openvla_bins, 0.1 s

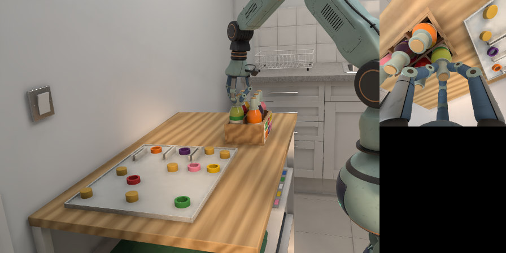R 177 -106 1422, -2 96 29, -100 1 -10, 19, tips 0 -17 146, 15 9 146, -15 8 146. Base. Camera 478, -8 -96 -28

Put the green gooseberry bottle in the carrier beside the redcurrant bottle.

128 130 128 128 128 128 44 128 128 128 128 127 128 128 128 128 128 128 128
